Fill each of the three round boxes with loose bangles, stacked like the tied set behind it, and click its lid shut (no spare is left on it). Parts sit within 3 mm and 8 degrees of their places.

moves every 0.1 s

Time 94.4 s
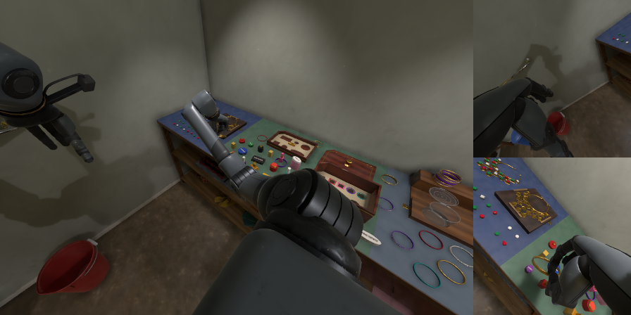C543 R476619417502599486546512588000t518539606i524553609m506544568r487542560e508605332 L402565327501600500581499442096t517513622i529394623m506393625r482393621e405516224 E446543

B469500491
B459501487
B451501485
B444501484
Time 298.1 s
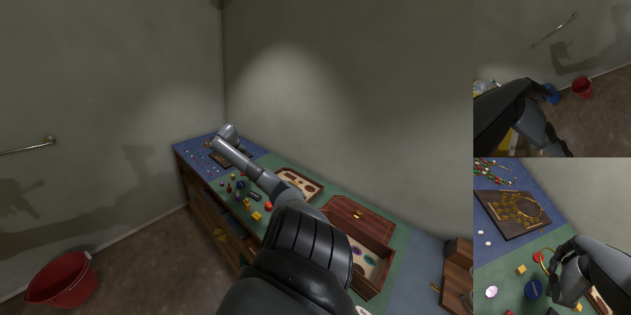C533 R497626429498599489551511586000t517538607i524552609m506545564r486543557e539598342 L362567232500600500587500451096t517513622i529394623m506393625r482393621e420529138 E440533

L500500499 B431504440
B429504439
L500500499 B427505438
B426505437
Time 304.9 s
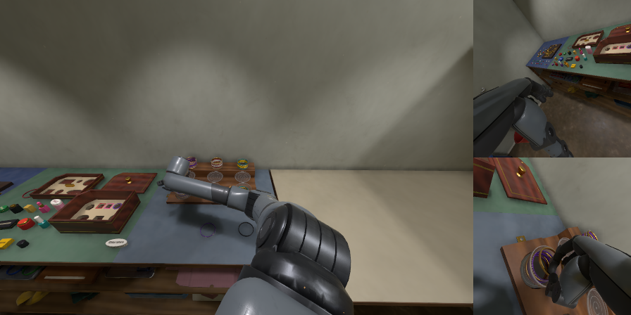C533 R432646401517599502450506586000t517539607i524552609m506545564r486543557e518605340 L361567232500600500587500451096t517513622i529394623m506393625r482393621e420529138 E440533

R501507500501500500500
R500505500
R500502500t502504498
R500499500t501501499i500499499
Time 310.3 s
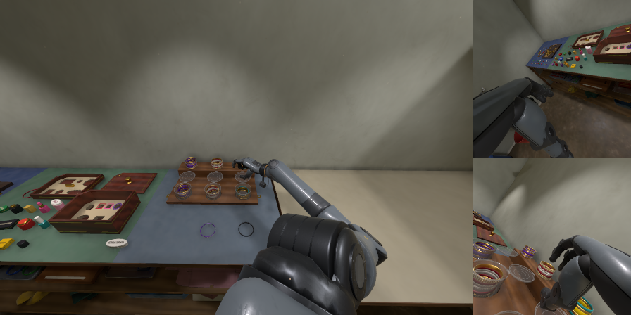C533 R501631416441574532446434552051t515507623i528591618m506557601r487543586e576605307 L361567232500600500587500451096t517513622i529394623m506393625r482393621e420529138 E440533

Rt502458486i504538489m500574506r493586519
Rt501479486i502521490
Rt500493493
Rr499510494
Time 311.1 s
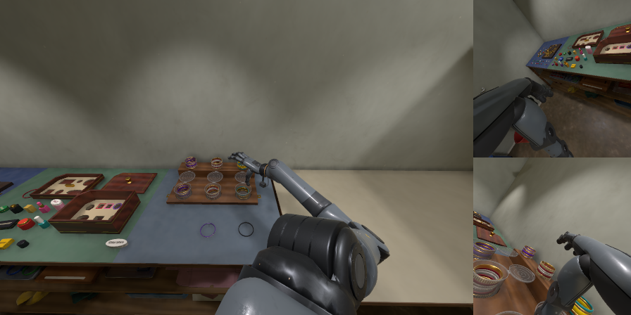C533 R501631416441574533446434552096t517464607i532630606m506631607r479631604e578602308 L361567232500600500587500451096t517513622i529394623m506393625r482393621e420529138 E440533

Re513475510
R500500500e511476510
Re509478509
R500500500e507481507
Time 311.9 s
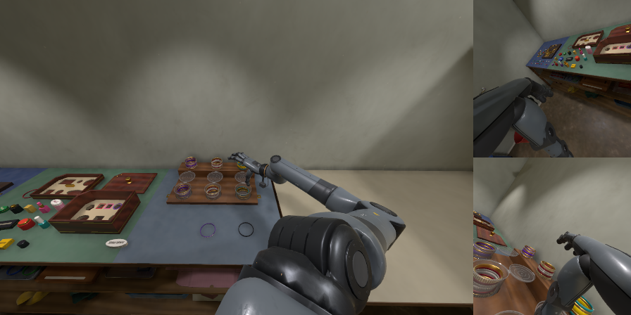C533 R501631416441574533446434552096t517464607i532630606m506631607r479631604e583589314 L361567232500600500587500451096t517513622i529394623m506393625r482393621e420529138 E440533

R491506498502501504500t500504503i499495504m500495504r501495505
R490513497503501505500
R491519497504500505500t500502501i500499500m500499500
R494521498504500505500t500501501i500499501m500499502
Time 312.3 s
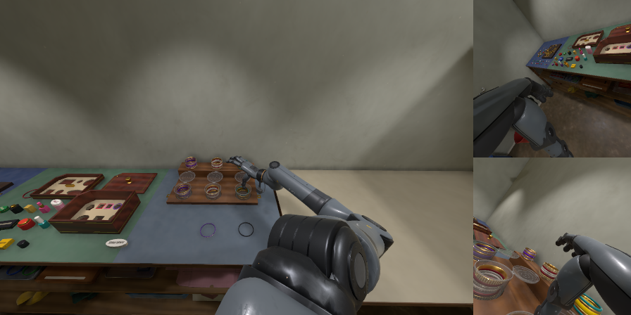C533 R497636415437569536451428549096t517467609i531626610m506627611r480626609e578600310 L361567232500600500587500451096t517513622i529394623m506393625r482393621e420529138 E440533

R497517499503500503500t500501501m500500501r500499500
R499510499t500504503i500498502m500498501
Rt500501500i500501499m500499500
Ri500500501m500499501
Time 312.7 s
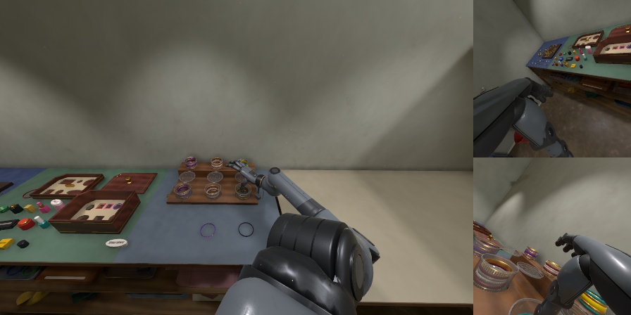C533 R496641414435566538452426547096t517469610i531625610m506626611r480625609e573607308 L361567232500600500587500451096t517513622i529394623m506393625r482393621e420529138 E440533

hold
R501501500i500499501
R504509500
R508517499501500500500
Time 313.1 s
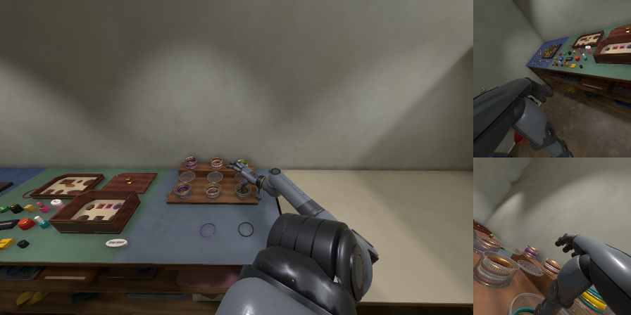C533 R497644414435566538452426547096t517469610i531625611m506626612r480625609e573608307 L361567232500600500587500451096t517513622i529394623m506393625r482393621e420529138 E440533

R512515495502500502500e493512490
R513509491503500503500
R512504491503500503500
R508501493501500501500
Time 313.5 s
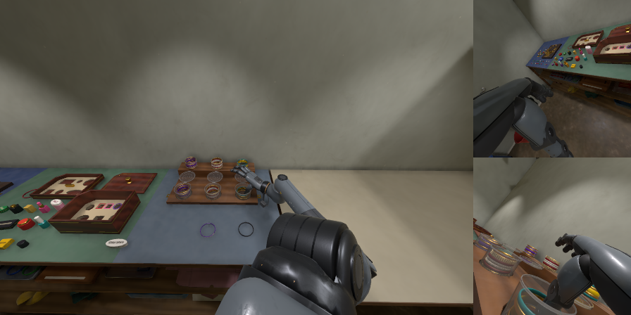C533 R502647411433562540455422544096t517469610i531625611m506626612r480625609e570613302 L361567232500600500587500451096t517513622i529394623m506393625r482393621e420529138 E440533

R504500497
R500500500500500500500
R494498505502500503500
R488496509504500505500
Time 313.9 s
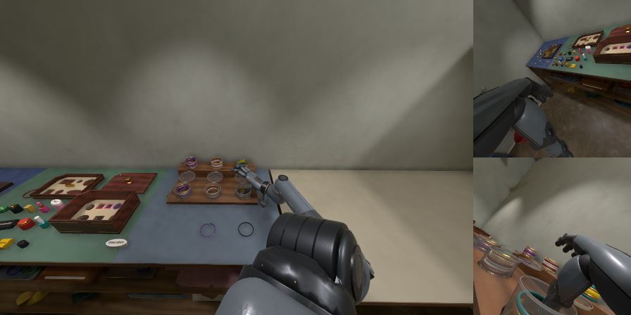C533 R501646412431560541457421543096t517469610i531625611m506626612r480625609e569614302 L361567232500600500587500451096t517513622i529394623m506393625r482393621e420529138 E440533

R487497511504500505500
R488498510504500505500
R491499507503500504500
R494500505502500503500
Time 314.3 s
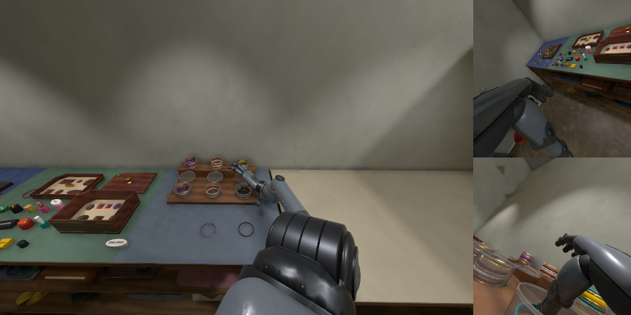C533 R496645415427553544463416539096t517469610i531625611m506626612r480625609e561618305 L361567232500600500587500451096t517513622i529394623m506393625r482393621e420529138 E440533

R496500504
R497500503501500501500
hold
R500500499500500499500
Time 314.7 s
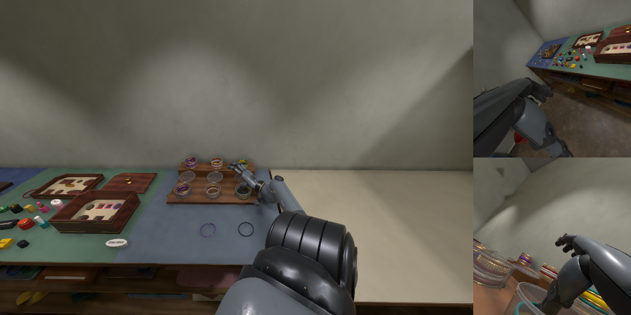C533 R495645416427551544464415538096t517469610i531625611m506626612r480625609e559619306 L361567231500600500587500451096t517513622i529394623m506393625r482393621e420529138 E440533

R505500497496500496500
R510501496494500492500e525483499
R513501501496501492500e521484503
R512501507499501494500e509491507
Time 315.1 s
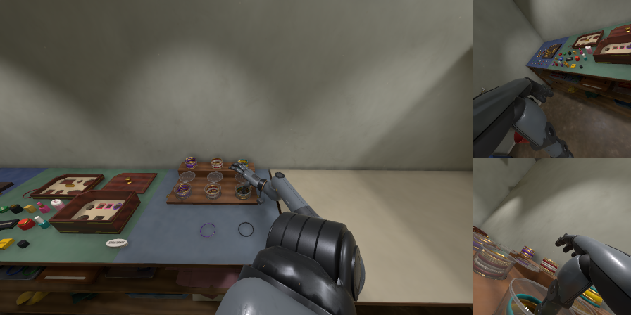C533 R499646417432561542456421543096t517469610i531625611m506626612r480625609e566614306 L361567232500600500587500451096t517513622i529394623m506393625r482393621e420529139 E440533

R509502509501500497500e500497507
R507502508502500499500e497500506
R504501505
R501499500
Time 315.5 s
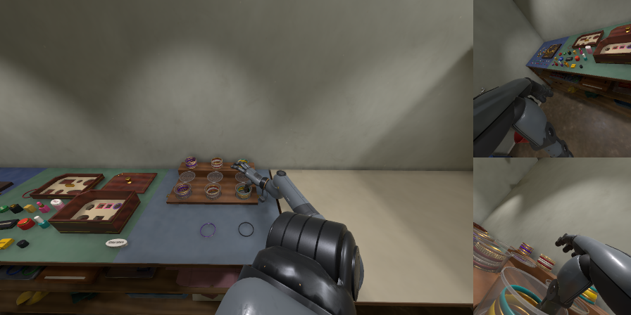C533 R502647419434561543455421542096t518469610i531625611m506626612r480625609e566613309 L361567232500600500587500451096t517513622i529394623m506393625r482393621e420529138 E440533

R495499493498500501500
R489499486496499503500t498499500
R488499485496499504500t499499500
R489500486496499503500
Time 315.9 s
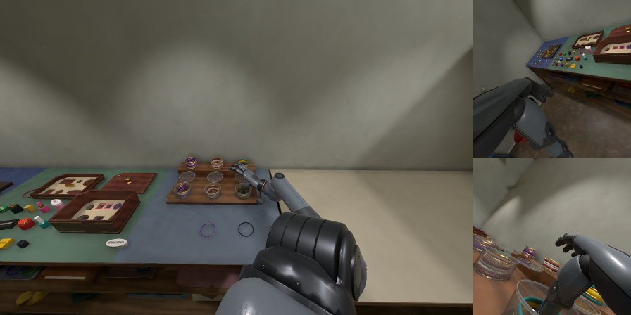C533 R498646414431561539457422546096t517468610i531625611m506626612r480625609e567614305 L361567232500600500587500451096t517513622i529394623m506393625r482393621e420529138 E440533

R491501489497499502500
R494502493498500502500
R497502495
R498501497499500501500
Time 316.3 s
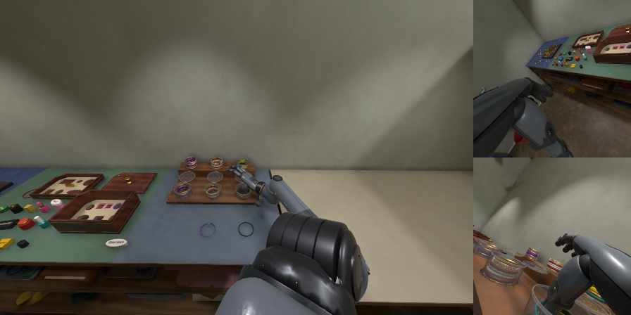C533 R495647411430560538459422548096t516468610i531625611m506626612r480625609e567614303 L361567232500600500587500451096t517513622i529394623m506393625r482393621e420529138 E440533

hold
hold
R503497504501500498500
R506493509501500496500
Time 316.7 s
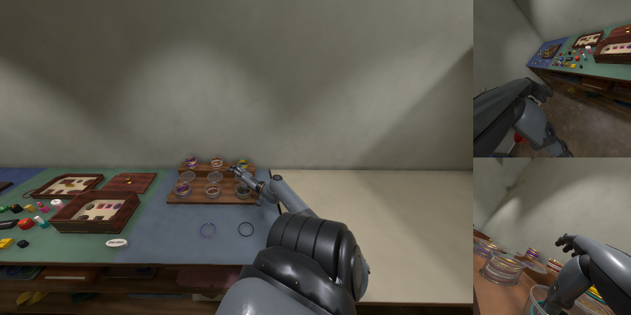C533 R496646412430561538458423547096t516468610i531625611m506626612r480625609e568614303 L361567232500600500587500451096t517513622i529394623m506393625r482393621e420529138 E440533

R505484510501500494500e516481512
R503476507500500493500
R502468503499500495500
R503465500
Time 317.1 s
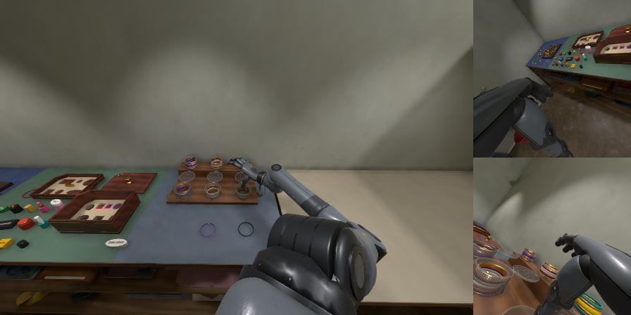C533 R498635414436567538452426548096t516468610i531625611m506626612r480625609e576604308 L361567231500600500587500451096t517513622i529394623m506393625r482393621e420529138 E440533

R513475501497500497500
R524490503495500494500
R526501504495500494500
R522506504496500496500e506489502
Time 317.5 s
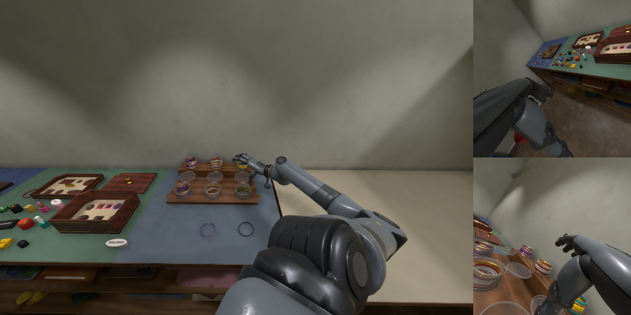C533 R507631416441573533447433552096t516468610i531625611m506626612r480625609e583593310 L361567232500600500587500451096t517513622i529394623m506393625r482393621e420529138 E440533

R512504502e502495501
Re500499500
R500500500
hold
R499500500
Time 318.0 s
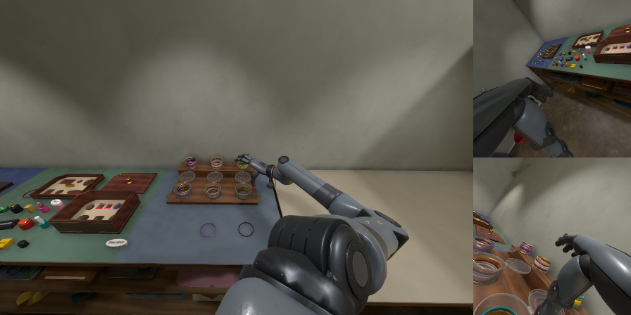C533 R509632416441574533446434553096t516468610i531625611m506626612r480625609e583592310 L361567232500600500587500451096t517513622i529394623m506393625r482393621e420529138 E440533

R491500500501500501500
R481502499502500502500
R476510498503500504500
R476517498505500506500
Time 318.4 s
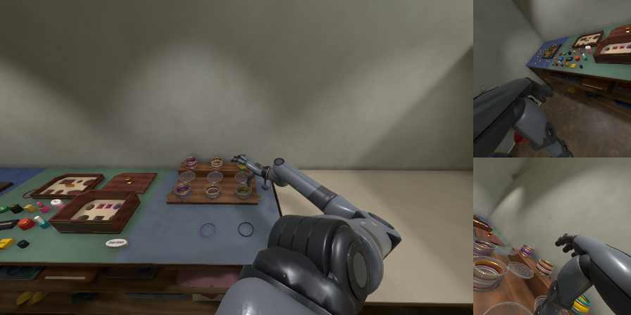C533 R502634416439571535448431551096t516468610i531625611m506626612r480625609e580597310 L361567232500600500587500451096t517513622i529394623m506393625r482393621e420529138 E440533

R484521498505500505500e478532494
R493521498503500504500e482524494
R499513499
R500504499
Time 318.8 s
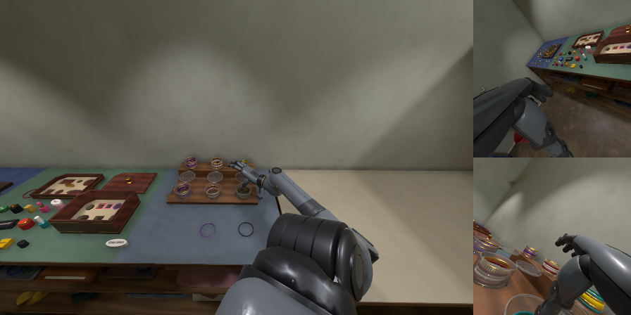C533 R497642415434565538453426547096t516468610i531625611m506626612r480625609e573608308 L361567231500600500587500451096t517513622i529394623m506393625r482393621e420529138 E440533

hold
hold
R501508497500500499500
R503516495501500499500
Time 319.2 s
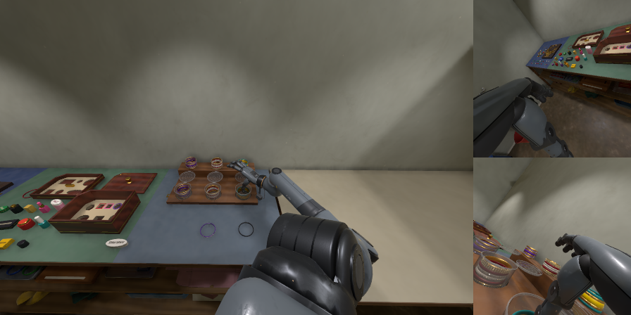C533 R498643414435566538452426547096t516468610i531625611m506626612r480625609e573608307 L361567232500600500587500451096t517513622i529394623m506393625r482393621e420529138 E440533

R508514492502500501500
R512507491503500503500
R512503491503500503500
R508501493
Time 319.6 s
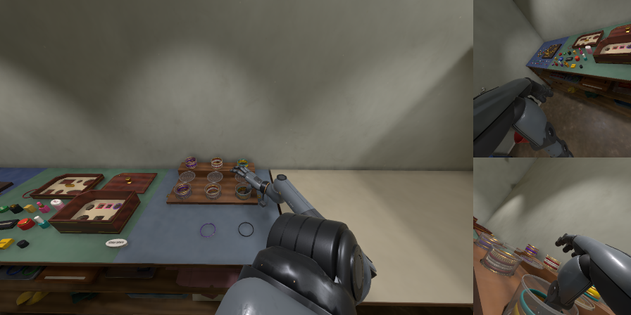C533 R502647411433563540455423545096t516468610i531625611m506626612r480625609e570613302 L361567232500600500587500451096t517513622i529394623m506393625r482393621e420529138 E440533

hold
R500500500t501500499
R494498505502500502500
R489496510504500505500e486508508
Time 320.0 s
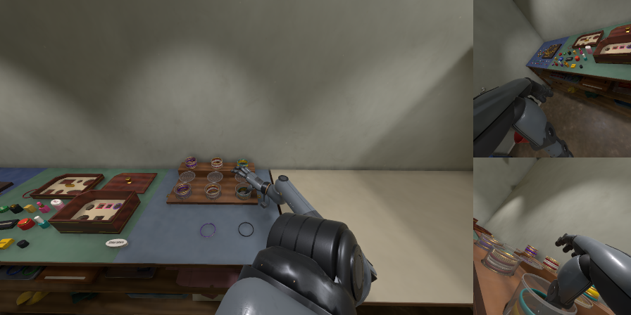C533 R501647411432561541456422543096t517468610i531625611m506626612r480625609e569614301 L361567232500600500587500451096t517513622i529394623m506393625r482393621e420529138 E440533

R487497511504500506500
R488498510503500505500
R491499507503500504500
R494500505502500503500
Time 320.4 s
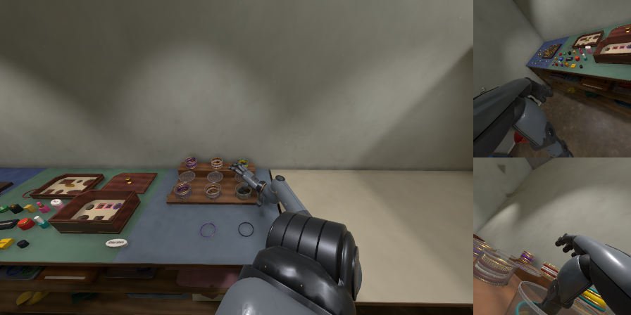C533 R496646415428553544462416539096t517469610i531625611m506626612r480625609e562618305 L361567231500600500587500451096t517513622i529394623m506393625r482393621e420529138 E440533

R496500503501500502500
R497500503501500501500
hold
R501500500500500499500
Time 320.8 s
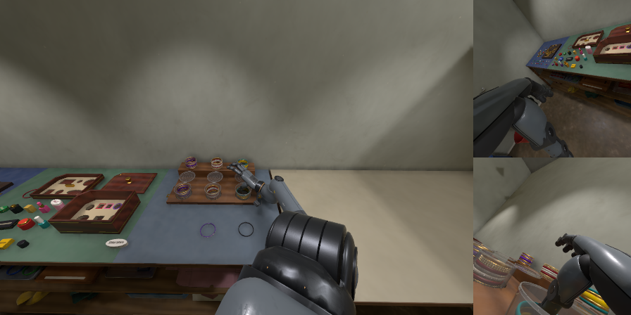C533 R495646416427551544463415538096t517469610i531625611m506626612r480625609e559619306 L361567232500600500587500451096t517513622i529394623m506393625r482393621e420529138 E440533

R505500497497500495500
R510501495494500492500
R512501500496500493500
R512501508499500495500
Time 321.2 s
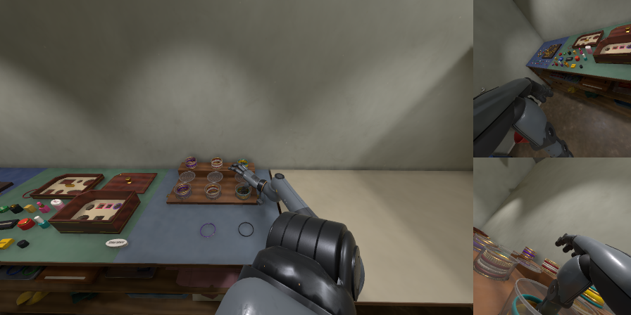C533 R498646415432560542456421542096t517469610i531625611m506626612r480625609e565615306 L361567232500600500587500451096t517513622i529394623m506393625r482393621e420529139 E440533

R510502510501501497500
R507501508502501498500
R504500504
R500499500500500500500t499499500
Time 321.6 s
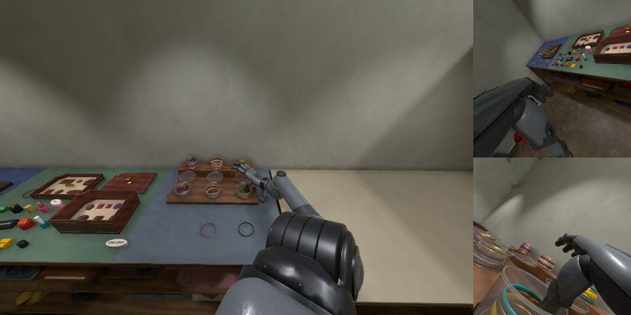C533 R502647419434562543454422541096t518469610i531625611m506626612r480625609e565614308 L361567231500600500587500451096t517513622i529394623m506393625r482393621e420529138 E440533

R494499493498499502500
R489499486496499503500e507498492
R488500484496499503500e508498491
R490500486496499503500
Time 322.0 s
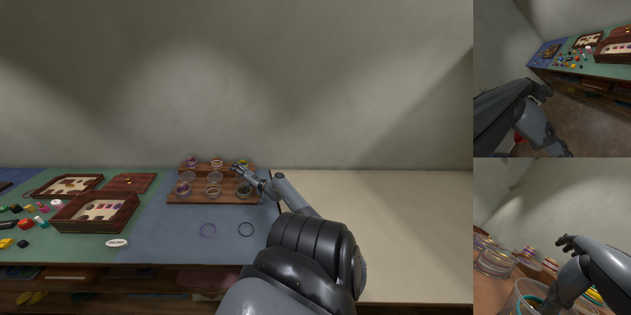C533 R498647414432561540456422544096t517468610i531625611m506626612r480625609e567614305 L361567231500600500587500451096t517513622i529394623m506393625r482393621e420529138 E440533

R492501490497500503500
R494502493498500502500
R496502495
R498501497499500501500
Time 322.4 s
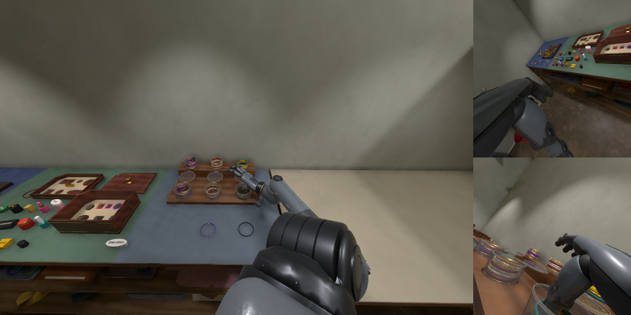C533 R495647410430560538458422547096t517468610i531625611m506626612r480625609e568614303 L361567232500600500587500451096t517513622i529394623m506393625r482393621e420529138 E440533

R499500498
R500500500
R503497505501500498500
R505493509501500496500t501500499
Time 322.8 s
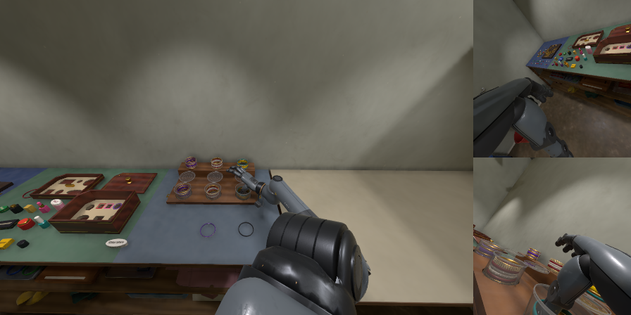C533 R496647411430561538458422547096t517468610i531625611m506626612r480625609e568614303 L361567232500600500587500451096t517513622i529394623m506393625r482393621e420529138 E440533

R505485509501500494500
R503476507500500493500
R502466503500500495500e525469510
R503464500499500498500
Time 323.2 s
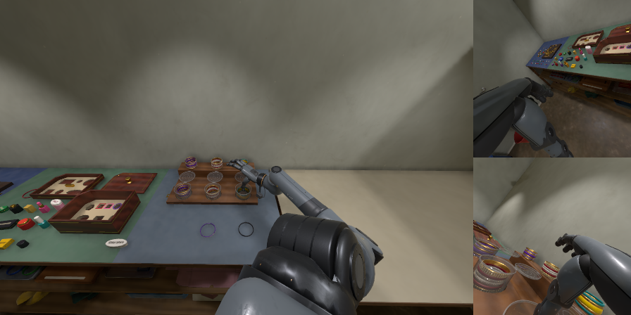C533 R498637414436566538451426547096t517469610i531625611m506626612r480625609e576604308 L361567231500600500587500451096t517513622i529394623m506393625r482393621e420529138 E440533

R513476501497500497500t500499500
R524491504495500494500
R527501505495500494500
R522505504496500496500
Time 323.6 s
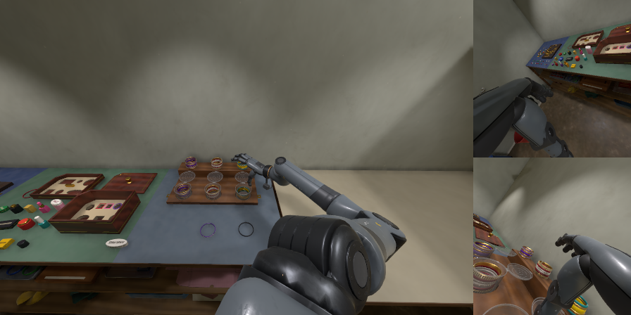C533 R506631415440573534447433551096t517468610i531625611m506626612r480625609e583593310 L361567232500600500587500451096t517513622i529394623m506393625r482393621e420529138 E440533

R512504502
hold
R500500500
hold
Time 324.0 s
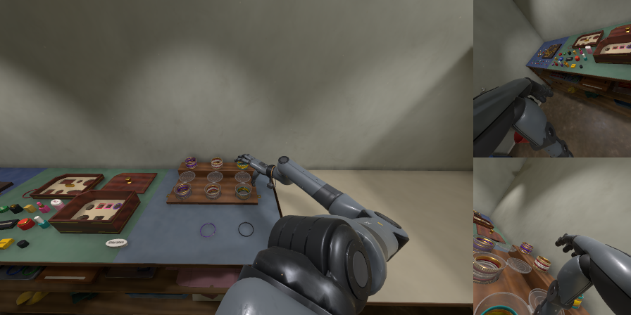C533 R509632416442574533446434552096t517468610i531625611m506626612r480625609e583593310 L361567232500600500587500451096t517513622i529394623m506393625r482393621e420529138 E440533

R499500500
R491499500
R481497500500501501500
R471496500501503501500e500490511
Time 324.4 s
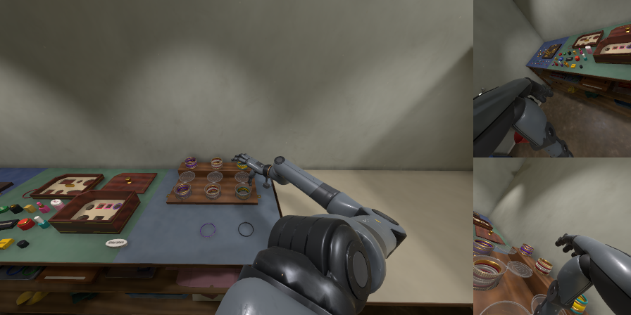C533 R504631416441574534447434553096t517468610i531625611m506626612r480625609e583592311 L361567232500600500587500451096t517513622i529394623m506393625r482393621e420529138 E440533

R463497499501504501500
R457497500501504501500
R452498500501504501500
R451500500501504501500
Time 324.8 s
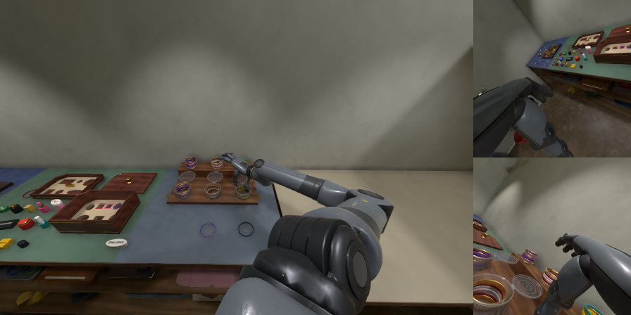C533 R484630416442572538451432555096t517468610i531625611m506626612r480625609e581585321 L361567232500600500587500451096t517513622i529394623m506393625r482393621e420529138 E440533

R451501500501503501500
R451502501501503501500e475485534
R454504501501503501500e473493529
R463510501502503502500e476514516
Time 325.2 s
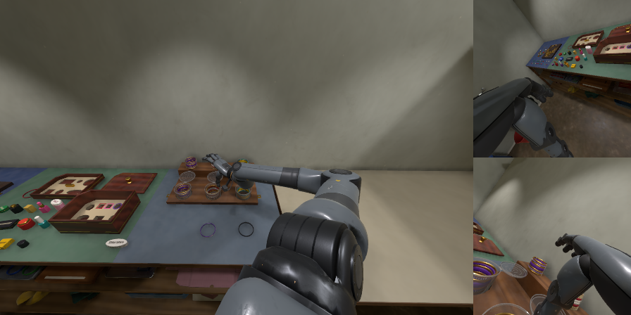C533 R464632416443570542455430556096t517468610i531625611m506626612r480625609e570579335 L361567232500600500587500451096t517513622i529394623m506393625r482393621e420529138 E440533

R473517500503502503500e481534501
R484521499504501503500
R493519499503500503500
R499512498
